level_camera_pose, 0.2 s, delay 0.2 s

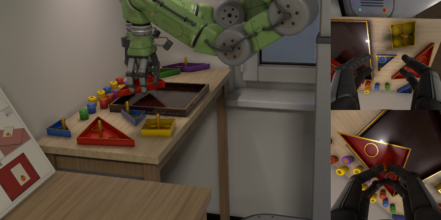R -117 512 1757, 1 100 0, 57 -1 -82, 4, tips 18 -11 146, 18 9 147, -18 5 145, -18 -5 145. L -93 480 1542, -3 100 2, -35 0 -94, 69, tips 18 43 147, 18 -42 147, -18 -43 147, -18 42 147. Base. Camera 1340, -2 34 94, 100 6 0
R471628689501600500557499418004t500500500i500500500m500500500r500500500 L477620635497600502465500406069t500500500i500500500m500500500r500500500 B500500500

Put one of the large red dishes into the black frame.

R467628685500600500562500421000t500522488i500468481m500473483r500527483 L477620635497600502465500406070
